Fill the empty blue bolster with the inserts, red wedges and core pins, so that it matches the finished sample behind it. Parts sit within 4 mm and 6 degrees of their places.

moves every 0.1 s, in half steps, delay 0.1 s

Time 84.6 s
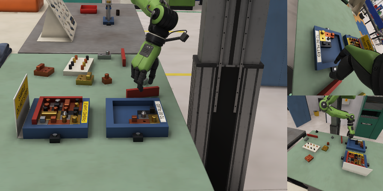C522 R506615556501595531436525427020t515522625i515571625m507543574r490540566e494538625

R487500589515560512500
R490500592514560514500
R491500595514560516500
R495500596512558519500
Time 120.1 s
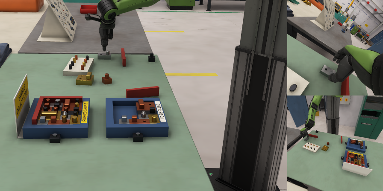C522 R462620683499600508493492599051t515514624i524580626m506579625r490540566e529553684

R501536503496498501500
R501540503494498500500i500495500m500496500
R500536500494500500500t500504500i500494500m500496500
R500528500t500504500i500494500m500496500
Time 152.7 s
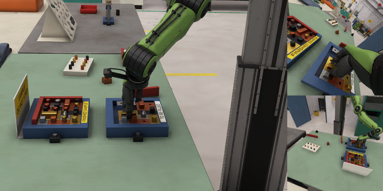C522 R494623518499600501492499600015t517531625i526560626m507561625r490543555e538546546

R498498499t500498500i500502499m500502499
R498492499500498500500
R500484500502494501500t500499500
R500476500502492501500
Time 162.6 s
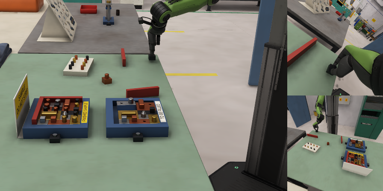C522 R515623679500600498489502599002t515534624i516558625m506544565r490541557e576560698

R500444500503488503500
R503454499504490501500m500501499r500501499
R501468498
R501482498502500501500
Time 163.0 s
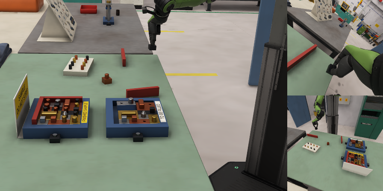C522 R515612679498600500480499598003t515534624i516558625m506544563r490542556e576558704

R501490498
hold
hold
hold
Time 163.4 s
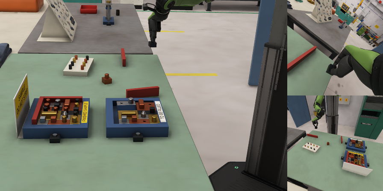C522 R515609679498600501480499598003t515534624i516558625m506545563r490543556e576558704

B500500503
B501500511
B503500524
B504500536
B505500545
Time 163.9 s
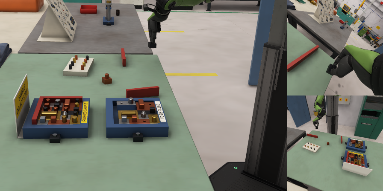C522 R514609674498600501476499597003t515534624i516558625m506545563r490543556e574558700

R499498496 B506500554
B507500561
B507500567
B507501572
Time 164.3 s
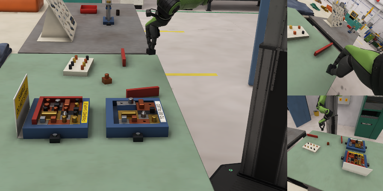C522 R513609647498600500460499592003t515534624i516558625m506545563r490543556e567558683

B507501574
B507501575
B507501573
B507501568
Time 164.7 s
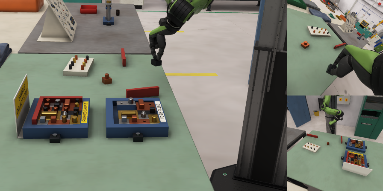C522 R518609611498600500441499581003t515534624i516558625m506545563r490543556e563558659

B506501562
B504501554
B503501546
B503501536
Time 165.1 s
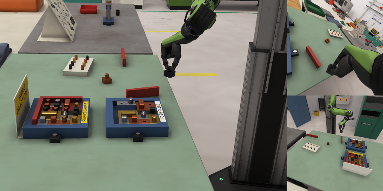C522 R529609583498600500427499568003t515534624i516558625m506545563r490543556e564558639

Rt503519493 B502501524
R500500500 B500501511
R499500502 B504501501
B514501493
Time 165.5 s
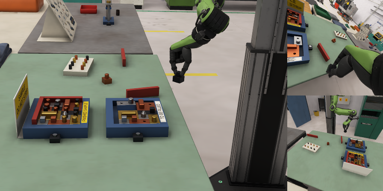C522 R535609572498600500422499562003t515534624i516558625m506545563r490543556e565558631

B526500481
B538499468
R499504491 B548498461
R499502497500502500500 B555497457
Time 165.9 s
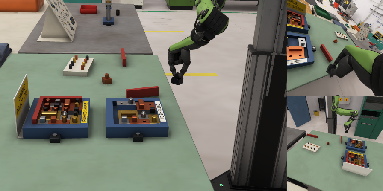C522 R533609566498600499423499564003t515534624i516558626m506545563r490543556e564558623

B560497454
B563496455
B564496455
B562496458
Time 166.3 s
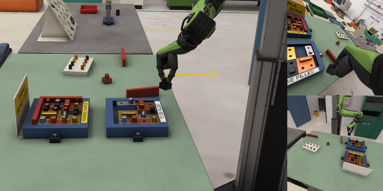C522 R521609555497600499432499573003t515534624i516558626m506545563r490543556e559558608

B557496462
B550496468
B542497475
B531497484
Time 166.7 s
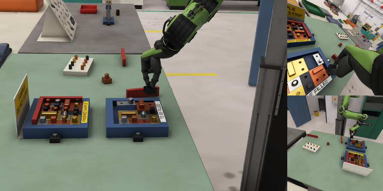C522 R508610545497600500441498580003t515534624i516558626m506545563r490543556e553558594

R502496501 B519498491
hold
hold
hold
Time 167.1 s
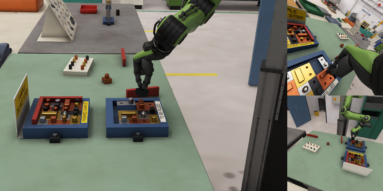C522 R504610541498600500444499583003t515534624i516558626m506545563r490543556e550558588

hold
hold
R498500495500502500500 B500500500
R492498493500508500500
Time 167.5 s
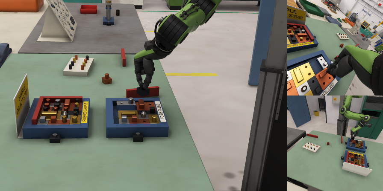C522 R504609542497600500443499582003t515534624i516558626m506545563r490543556e550558588

R483494488500518500500
R473494480499526502500
R465496474499532502500
R468500476499534502500
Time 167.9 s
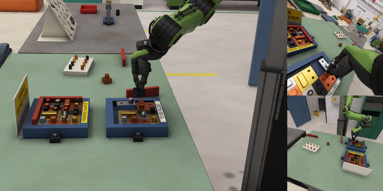C522 R500609539497600500454498589003t515534624i516558626m506545563r490543556e548557581

R475502480502536501500
R484506490502534501500
R493510495504530501500
R498512499504524499500
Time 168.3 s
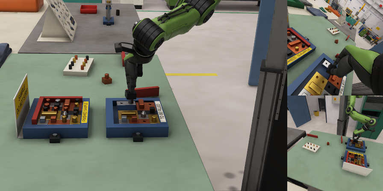C522 R494610535497600502479497598003t515534624i516558626m506545563r490543556e545553567

R501510498503518499500
R501508498502512501500
hold
R500500500500502500500
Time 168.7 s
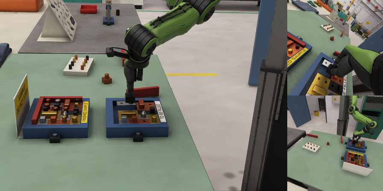C522 R494612534498600505494495600003t515534624i516558626m506545563r490543556e545551561

hold
hold
hold
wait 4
R501518503
